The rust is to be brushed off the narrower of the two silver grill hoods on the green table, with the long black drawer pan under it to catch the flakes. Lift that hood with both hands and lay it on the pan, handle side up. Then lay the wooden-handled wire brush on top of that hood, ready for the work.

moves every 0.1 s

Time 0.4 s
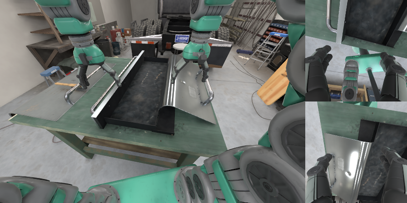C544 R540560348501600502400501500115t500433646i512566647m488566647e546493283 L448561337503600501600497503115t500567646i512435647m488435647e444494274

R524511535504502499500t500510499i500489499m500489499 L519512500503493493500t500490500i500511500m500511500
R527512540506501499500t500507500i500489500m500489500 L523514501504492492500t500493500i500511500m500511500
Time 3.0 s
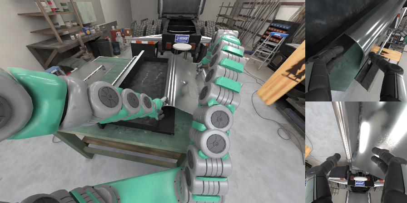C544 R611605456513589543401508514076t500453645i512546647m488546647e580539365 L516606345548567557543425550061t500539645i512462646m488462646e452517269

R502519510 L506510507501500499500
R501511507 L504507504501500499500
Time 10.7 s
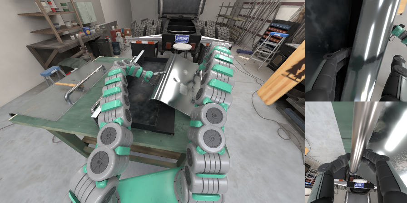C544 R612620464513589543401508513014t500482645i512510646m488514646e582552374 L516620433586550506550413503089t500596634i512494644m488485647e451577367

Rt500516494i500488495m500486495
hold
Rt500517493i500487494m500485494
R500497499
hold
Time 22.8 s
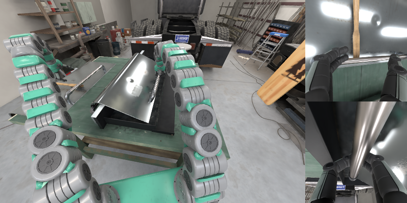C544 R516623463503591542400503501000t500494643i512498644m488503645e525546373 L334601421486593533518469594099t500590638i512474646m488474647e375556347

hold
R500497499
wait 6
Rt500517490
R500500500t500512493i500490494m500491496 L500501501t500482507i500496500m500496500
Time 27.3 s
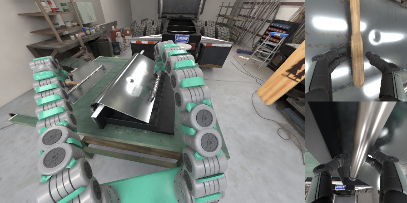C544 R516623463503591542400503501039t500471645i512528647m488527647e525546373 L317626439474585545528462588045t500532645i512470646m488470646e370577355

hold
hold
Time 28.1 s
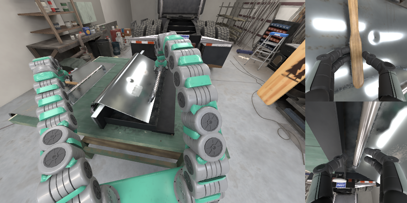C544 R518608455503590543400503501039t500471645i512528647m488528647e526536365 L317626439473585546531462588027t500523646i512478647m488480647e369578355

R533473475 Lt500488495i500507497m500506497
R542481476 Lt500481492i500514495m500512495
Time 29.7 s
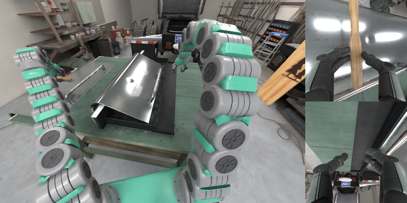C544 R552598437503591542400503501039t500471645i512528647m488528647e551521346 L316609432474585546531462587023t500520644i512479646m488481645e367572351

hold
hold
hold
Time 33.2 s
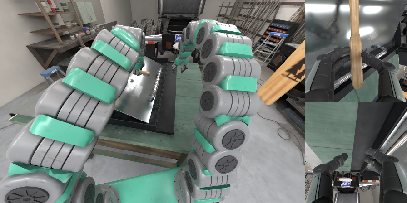C544 R552598437503591542400503501039t500471645i512528647m488528647e551521346 L479589420495582557547451573023t500520645i512479646m488481646e478525317

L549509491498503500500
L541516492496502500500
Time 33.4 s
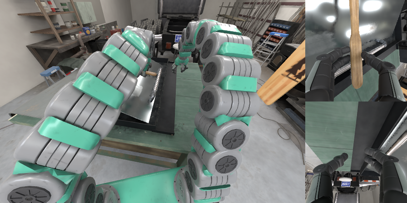C544 R552598437503591542400503501039t500471645i512528647m488528647e551521346 L490590418496582557549452573023t500520645i512479646m488481646e483527316

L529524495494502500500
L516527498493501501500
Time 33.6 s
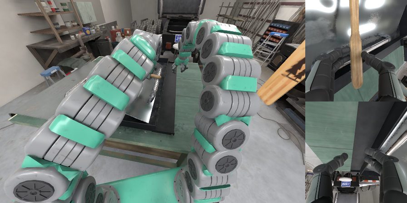C544 R552598437503591542400503501039t500471645i512528647m488528647e551521346 L497595416496585553550456574023t500520645i512479646m488481646e486530317

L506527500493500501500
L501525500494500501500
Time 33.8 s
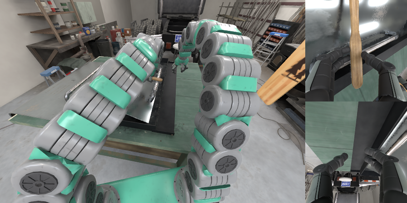C544 R552598437503591542400503501039t500471645i512528647m488528647e551521346 L499601416495587549551460577023t500520645i512479646m488481646e487533321

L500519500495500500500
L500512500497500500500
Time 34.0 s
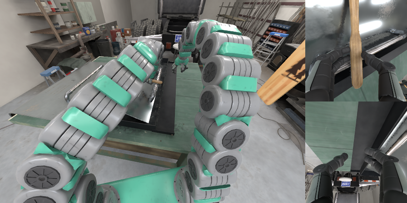C544 R552598437503591542400503501039t500471645i512528647m488528647e551521346 L499606416495589545551463578023t500520645i512479646m488481646e486535323

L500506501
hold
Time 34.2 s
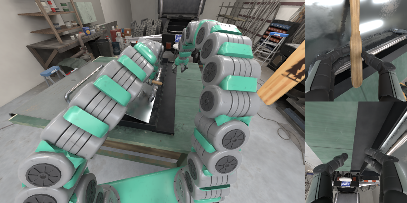C544 R552598437503591542400503501039t500471645i512528647m488528647e551521346 L499607416495589545551464578023t500520645i512479646m488481646e486535324

hold
L500500500
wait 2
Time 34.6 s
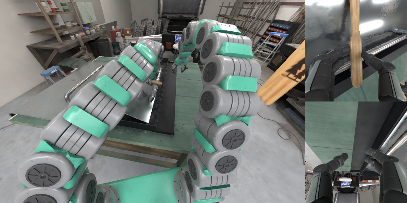C544 R552598437503591542400503501039t500471645i512528647m488528647e551521346 L499607416495589545551464578023t500520645i512479646m488481646e486535324

hold
L500500500
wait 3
Lt500483493i500516494m500513495
Lt500492498i500508498m500506498
Lt500501500i500500501m500500501
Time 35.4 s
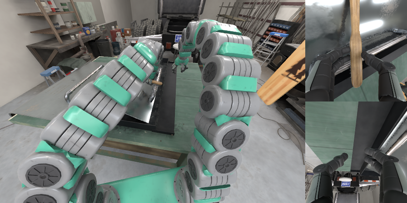C544 R552598437503591542400503501039t500471645i512528647m488528647e551521346 L499607416495589545551464578023t500520645i512479646m488481646e486535324

Li500499500m500499500
Lt500501500i500498500m500498500
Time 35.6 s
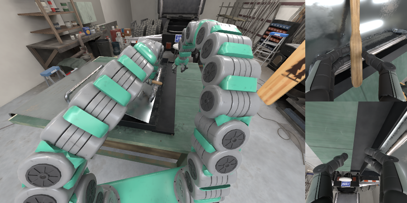C544 R552598437503591542400503501039t500471645i512528647m488528647e551521346 L499607416495589545551464578026t500522645i512478646m488480647e486535324

Lt500501499i500498499m500498499
Lt500503500i500497500m500497500
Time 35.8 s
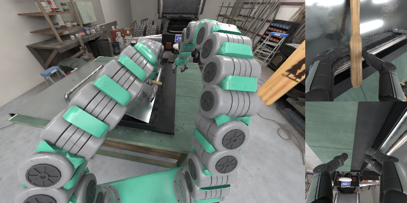C544 R552598437503591542400503501039t500471645i512528647m488528647e551521346 L499607416495589545551464578028t500523645i512477646m488479646e486535324

Lt500511500i500491500m500490500
Lt500511500i500490500m500489500
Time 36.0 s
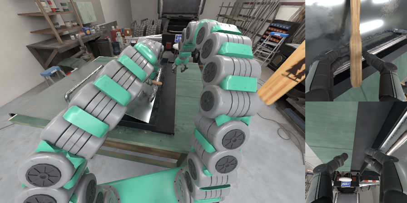C544 R552598437503591542400503501039t500471645i512528647m488528647e551521346 L499607416495589545551464578033t500525645i512475646m488476646e486535324

Lt500509500i500493500
Li500496500m500495500
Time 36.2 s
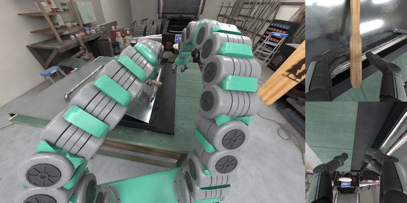C544 R552598437503591542400503501039t500471645i512528647m488528647e551521346 L499607416495589545551464578047t500533645i512468646m488469646e486535324

hold
hold
Lt500500501
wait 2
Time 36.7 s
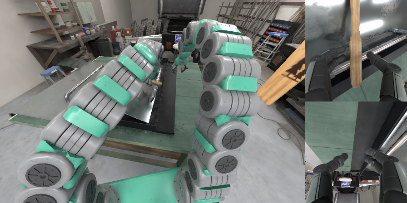C544 R552598437503591542400503501039t500471645i512528647m488528647e551521346 L499607416495589545551464578050t500534645i512467646m488467647e486535324

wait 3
L500496498
L501490495
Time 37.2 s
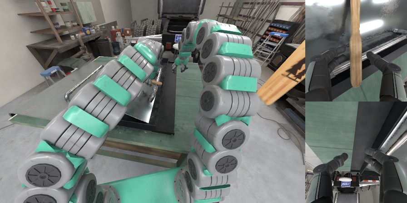C544 R552598437503591542400503501039t500471645i512528647m488528647e551521346 L499606415495589544551464578050t500534646i512467646m488467647e486535324

L501480489
L501471483501500500500
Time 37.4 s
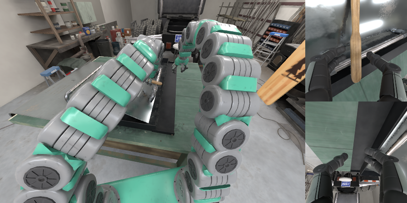C544 R552598437503591542400503501039t500471645i512528647m488528647e551521346 L499603413495589545551464578050t500534646i512467646m488467647e486533321

L501466478504500499500
L500466474507500499500
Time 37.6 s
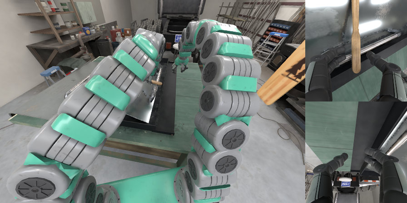C544 R552598437503591542400503501039t500471645i512528647m488528647e551521346 L499595409496588547551461577050t500534646i512467646m488467647e488528315

L498468472508500499500
L499471474509500499500
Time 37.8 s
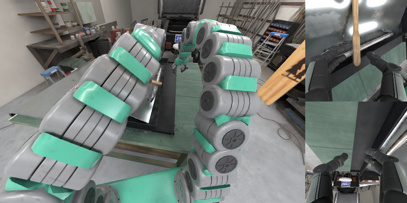C544 R552598437503591542400503501039t500471645i512528647m488528647e551521346 L499588403497585553550456574050t500534646i512467646m488467647e490524304

L499475477508500499500
L498480481507500499500
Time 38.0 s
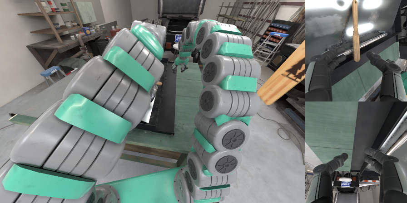C544 R552598437503591542400503501039t500471645i512528647m488528647e551521346 L498583398498581558550450571050t500534646i512467646m488467647e491521295

L499486487505500499500
L499495495
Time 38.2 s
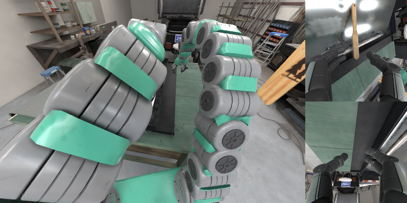C544 R552598437503591542400503501039t500471645i512528647m488528647e551521346 L498579395499579561549447569050t500534646i512467646m488467647e491519290

hold
hold
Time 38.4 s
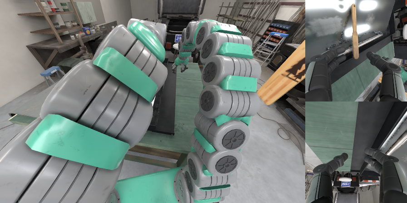C544 R552598437503591542400503501039t500471645i512528647m488528647e551521346 L498579395498579562549447569050t500534646i512467646m488467647e492519289

L500500500
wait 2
L501501500
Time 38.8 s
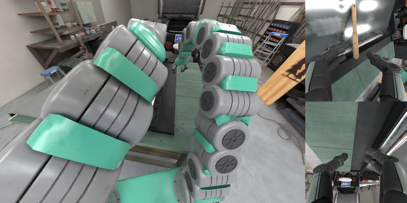C544 R552598437503591542400503501039t500471645i512528647m488528647e551521346 L498579395498579562549447569050t500534646i512467646m488467647e492519289

hold
hold
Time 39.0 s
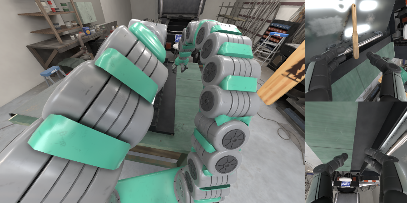C544 R552598437503591542400503501039t500471645i512528647m488528647e551521346 L498579395498579562549447569050t500534646i512467646m488467647e492520289

hold
hold
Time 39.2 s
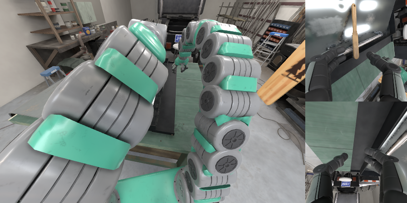C544 R552598437503591542400503501039t500471645i512528647m488528647e551521346 L498579395498579562549447569050t500534646i512467646m488467647e492520289

hold
hold
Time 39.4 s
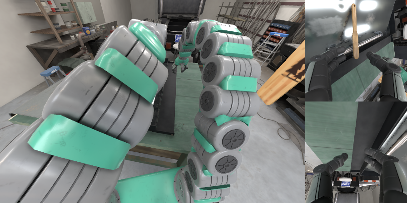C544 R552598437503591542400503501039t500471645i512528647m488528647e551521346 L498579395498579562549447569050t500534646i512467646m488467647e492520289

hold
hold
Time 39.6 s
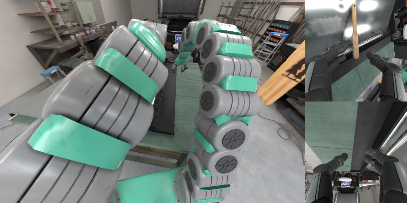C544 R552598437503591542400503501039t500471645i512528647m488528647e551521346 L498579395498579562549447569050t500534646i512467646m488467647e492520289

done
